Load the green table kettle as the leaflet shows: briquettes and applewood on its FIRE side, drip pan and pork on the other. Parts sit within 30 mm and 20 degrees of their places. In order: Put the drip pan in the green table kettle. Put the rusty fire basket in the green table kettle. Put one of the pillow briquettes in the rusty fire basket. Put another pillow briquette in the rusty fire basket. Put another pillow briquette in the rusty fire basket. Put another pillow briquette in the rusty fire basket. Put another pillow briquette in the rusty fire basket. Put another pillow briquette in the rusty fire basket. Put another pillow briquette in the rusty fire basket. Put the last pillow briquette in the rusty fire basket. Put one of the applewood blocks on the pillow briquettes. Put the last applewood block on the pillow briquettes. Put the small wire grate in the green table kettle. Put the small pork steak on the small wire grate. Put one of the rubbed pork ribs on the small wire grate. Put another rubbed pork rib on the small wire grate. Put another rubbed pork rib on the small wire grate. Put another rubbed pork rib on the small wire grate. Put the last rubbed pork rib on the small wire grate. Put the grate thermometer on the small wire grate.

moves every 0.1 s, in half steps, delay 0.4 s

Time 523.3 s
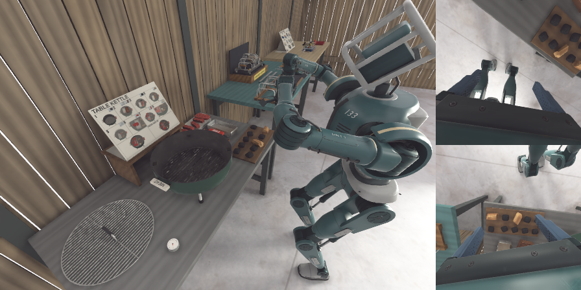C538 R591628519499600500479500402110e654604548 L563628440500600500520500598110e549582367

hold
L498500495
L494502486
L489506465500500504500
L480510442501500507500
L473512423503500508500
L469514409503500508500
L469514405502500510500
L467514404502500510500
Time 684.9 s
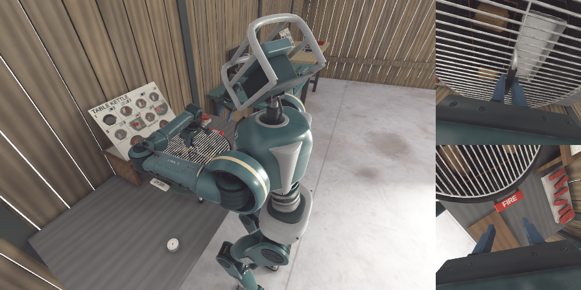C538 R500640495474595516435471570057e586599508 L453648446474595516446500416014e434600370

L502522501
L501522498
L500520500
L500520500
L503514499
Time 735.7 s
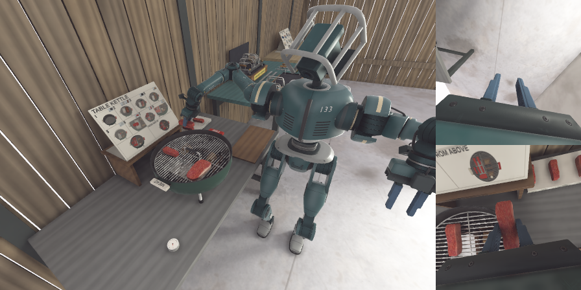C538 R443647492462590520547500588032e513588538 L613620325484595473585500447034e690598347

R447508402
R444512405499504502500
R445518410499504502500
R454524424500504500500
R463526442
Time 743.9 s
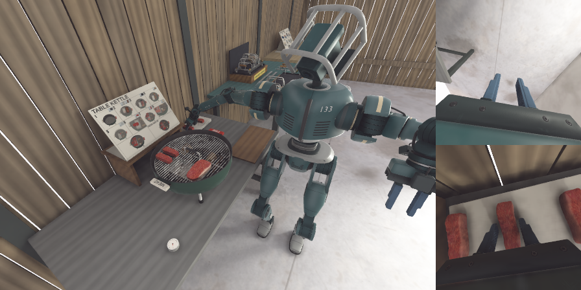C538 R427704578455585527551500586041e514624536 L613620325484595473585500447034e690597347

hold
R500500500500500500493
hold
hold
R500492500
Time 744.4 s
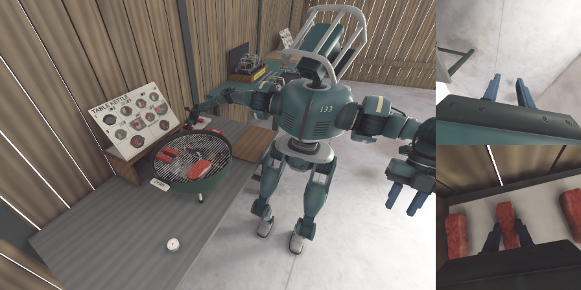C538 R427704578455585527551500586032e514624536 L613620325484595473585500447034e690597347

R501480498
R502462496e518476514
R506446489
R514434473
R523430456
R531432437e551434522
R536436422499502502500e553442519
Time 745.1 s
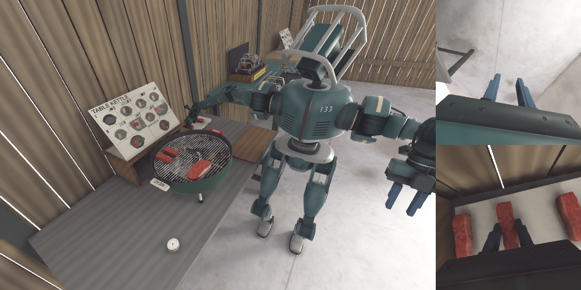C538 R427699577455585527551500586032e515621538 L613620325484595473585500447034e690598347

R537438416e542436511
R537438416e522414500
R537438416e513412493
R537440413
R535440412500502500500
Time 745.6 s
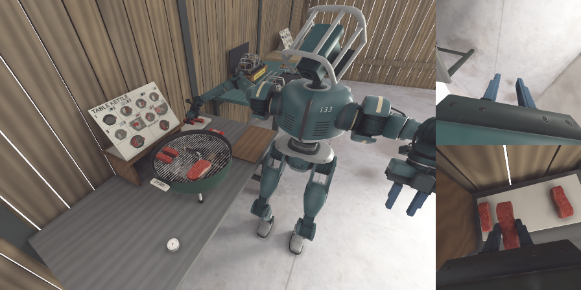C538 R433683564454585527551500586032e527605544 L613620325484595473585500447034e690598347

R532440413
R529442409
R528448408
R526456403
R523464399498502499500
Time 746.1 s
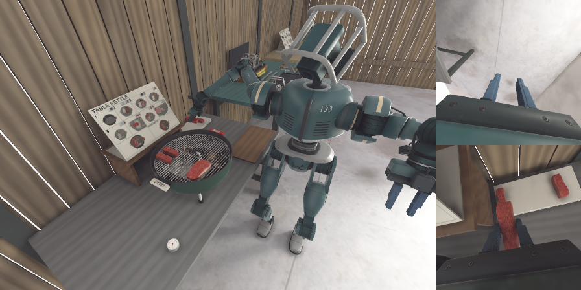C538 R443667541454584528552500586032e534586543 L613620325484595473585500447034e690597347

R519474395e457500491
R514480392e438512488
R510486390501500498500
R508488389
R504490389500502500500
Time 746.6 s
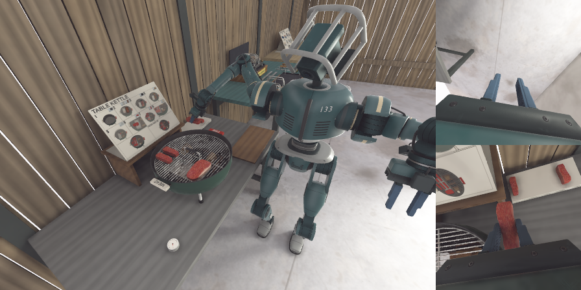C538 R451654516454584528552500585032e533580541 L613620325484595473585500447034e690597347

R499490389
R496492387
R493492388
R490494389
R487496392
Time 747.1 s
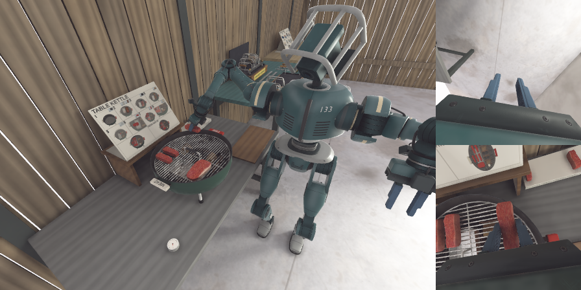C538 R454649483455585529554500584032e512583536 L613620325484595473585500447034e690598347

R486506393
R486516398
R489526413501500503500
R491530435
R495526461500500500500e483516459
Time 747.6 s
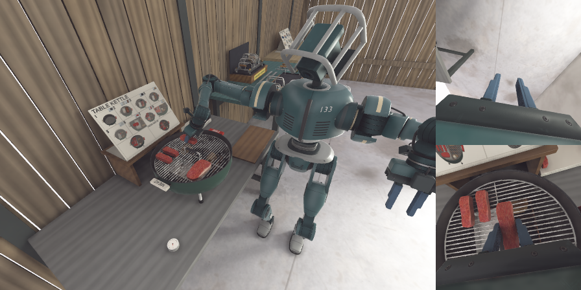C538 R452648457456585528554500584032e484596516 L613620325484595473585500447034e690598347

R498518483e494504481
R498508495
hold
hold
hold
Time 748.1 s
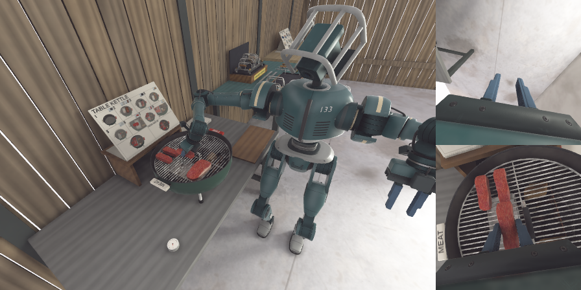C538 R449654437455585529555500584032e472609496 L613620325484595473585500447034e690598347

R500506500
R500514500
R500522500
R500526500
R501528498
R500526500
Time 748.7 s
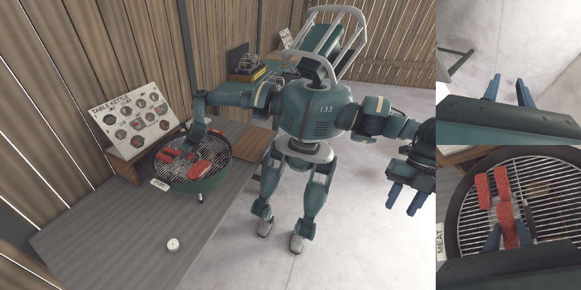C538 R449656436455585529554500584032e472609496 L613620325484595473585500447034e690598347

R500520500
R500512500
hold
hold
R500502500500500500510
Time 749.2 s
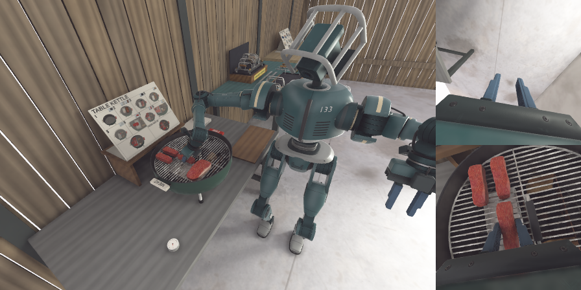C538 R449663436456585529554500584032e472610495 L613620325484595473585500447034e690598347

hold
R500502500
hold
R500498500
R500492500
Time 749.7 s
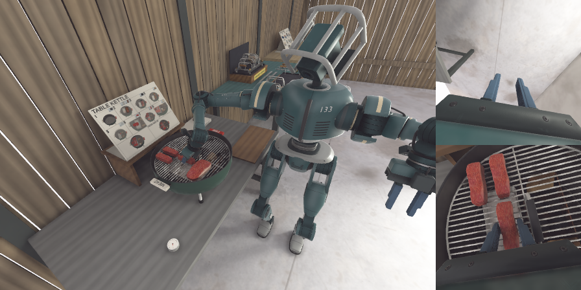C538 R449664436456585529554500584041e472610495 L613620325484595473585500447034e690598347

R500482500
R499462502
R499444506
R494436520
R489440539503500499506
R481452567
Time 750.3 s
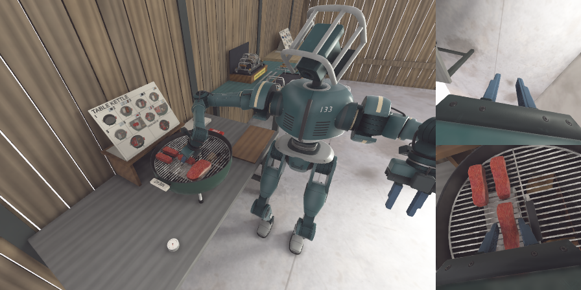C538 R449662436455585529554500584042e472610495 L613620325484595473585500447034e690598347

R479468588503498499500
R478484603504498497500
R481494610504498497500
R485500612504498497500e575456585
R486502612
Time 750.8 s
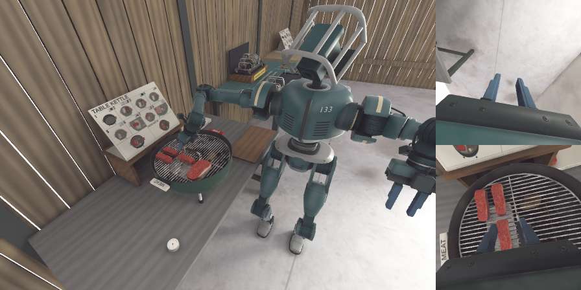C538 R446647447456585530554499584048e475604503 L613620325484595473585500447034e690598347

R488502613503498499500
R491502613504498497500
R493502612504498497500
R493502612503498499500e579480539
R495502613503498499500e575486533
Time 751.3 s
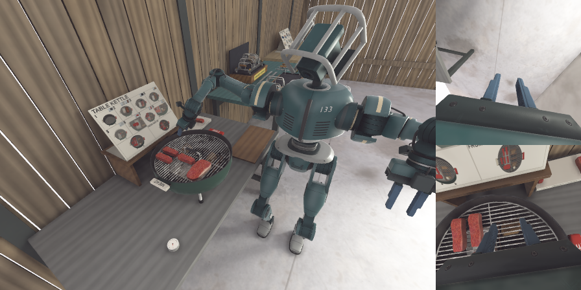C538 R441646476456584531552496585048e494592526 L613620325484595473585500447034e690598347

R497502614501498498500e572488526
R497504614502498496500e565494523
R498506612503498499500
R499512610503498499500
R500520608503498499500
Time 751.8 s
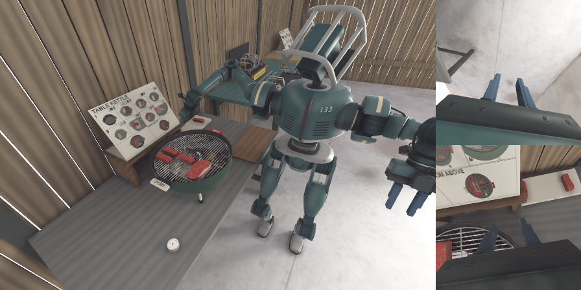C538 R439646506457584533550492586048e515584537 L613620325484595473585500447034e690598347

R500534604
R502546600503500499500
R504554597
R504556597503498499500e507532508
R505556598e507536508
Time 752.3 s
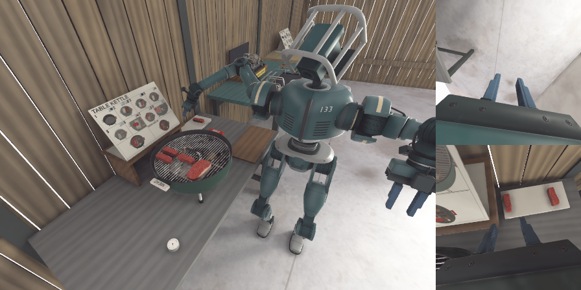C538 R439650536458584534548489587048e530584542 L613620325484595473585500447034e690598347

R508556597e503534506
R508554597503500499500e490522502
R508554597e475506496
R512550599503498499500e472514497
R513548600
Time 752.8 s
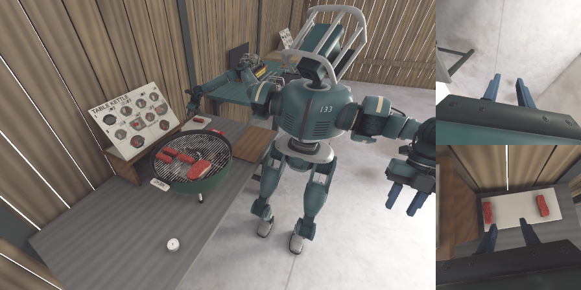C538 R440664563458584535547487587048e533590544 L613620325484595473585500447034e690598347

R513548597
R514550591
R511550574503500499500
R509546552
R503534529
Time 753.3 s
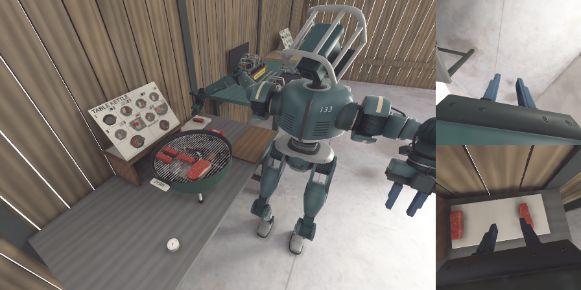C538 R443678589459584536546486588048e529597544 L613620325484595473585500447034e690598347

R501522512500500500500
R499510502
hold
hold
R502508501
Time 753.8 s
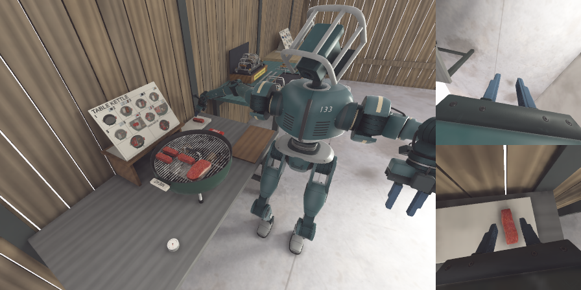C538 R445689604459584537546484587048e524615542 L613620325484595473585500447034e690598347

R502518501500498500500
R502530501
R501538503
R502536501498500499500
R500532500
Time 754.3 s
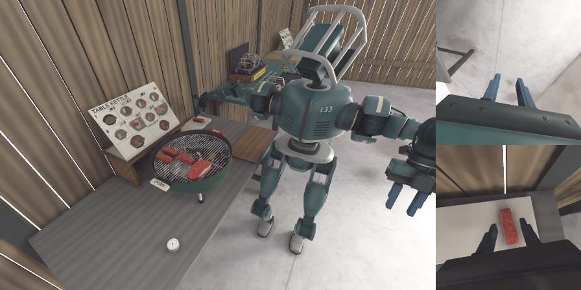C538 R445691605459584537546484587048e523617542 L613620325484595473585500447034e690598347

R500528500
R500526500
R500520500
R500512500500500500493
R500508500
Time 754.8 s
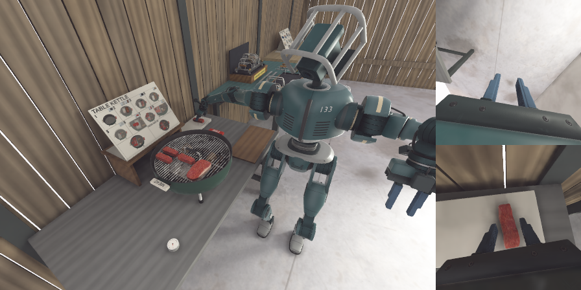C538 R446700605459584536545485588048e520624539 L613620325484595473585500447034e690598347

hold
hold
R500500500
hold
R500500500500500500493
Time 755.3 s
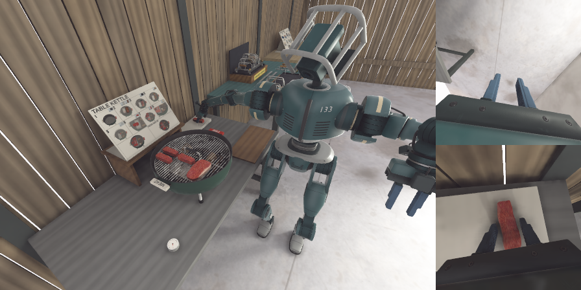C538 R446704605459584536545485588048e517628536 L613620325484595473585500447034e690598347

hold
R500500500500500500493
hold
R500500500500500500493
hold
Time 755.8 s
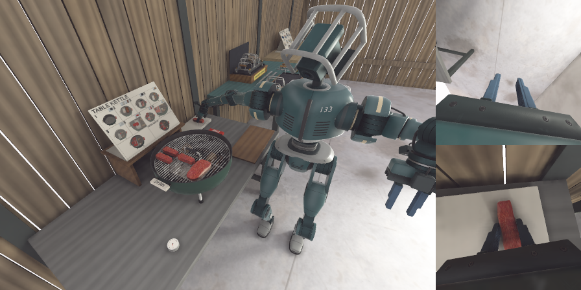C538 R446704605459584536545485588035e517629536 L613620325484595473585500447034e690598347

hold
R500492500
R500482500
R501462498
R498444495500496500500
R491428482500490500500
R486422466500482500500
